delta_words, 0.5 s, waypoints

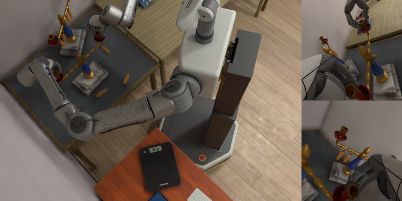R -360 1410 949, 0 100 0, -90 0 43, 21, tips 16 33 134, 26 70 135, 6 71 135, -11 66 131. L -560 1408 722, 0 100 0, -19 0 -98, 21, tips 16 -33 133, 28 -69 135, 7 -72 135, -11 -66 132. Base. Camera 1702, -6 92 38, 100 7 0

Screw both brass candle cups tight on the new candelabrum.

R up 1 tipaway 0 open 3t500499500i501502500m500502500r500502500 L up 1 away 1 tipaway 0 open 3t500501500i500498500m500498500r500498500 B500500500
